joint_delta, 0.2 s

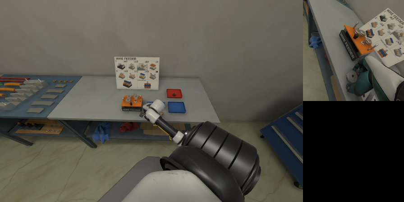R joints -8 24 112 12 -67 19, 413 -346 17, 0 0 -100, 99 -16 0, 27, tips 15 17 124, 15 76 125, 7 43 74, -10 40 66, -21 39 59. Torso joints 432. Base. Head -43 47. Camera 50 -58 675, 50 -46 -73, -68 -74 0

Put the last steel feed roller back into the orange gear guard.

R502501497501501499500t500500500i500500500m500500500r500500499l500500500 B500500500
